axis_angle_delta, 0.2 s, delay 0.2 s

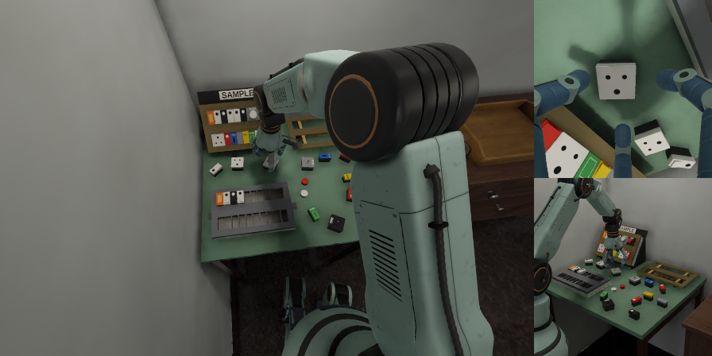R 466 266 67, -1 0 -100, -65 76 1, 70, tips 0 -43 147, 37 21 147, -37 21 147. Base. Camera 42 219 666, 49 7 -87, 13 -99 0

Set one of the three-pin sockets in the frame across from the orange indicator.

position: 0.5 -0.2 -1.3; rotation: 0.01 -0.59 0.81 0.9; gripper: 6.9; thumb: 0.0 0.0 0.1; index: 0.0 0.0 0.0; middle: 0.0 0.0 0.0
base: 0.0 0.0 0.0
